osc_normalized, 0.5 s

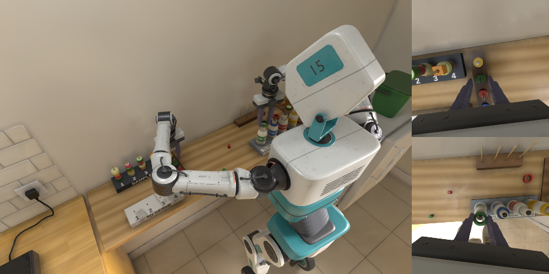R 384 -32 140, 0 0 -100, -10 -99 0, 39. L 468 424 30, 0 0 -100, 12 -99 0, 45. Base. Camera -282 566 921, 65 -28 -71, -43 -90 -4

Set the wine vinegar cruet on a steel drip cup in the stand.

[0.002, 0.001, -0.198, 0.000, 0.000, 0.000, 0.55, 0.000, -0.004, -0.130, 0.000, 0.000, 0.000, 0.30, 0.000, 0.000, 0.000]
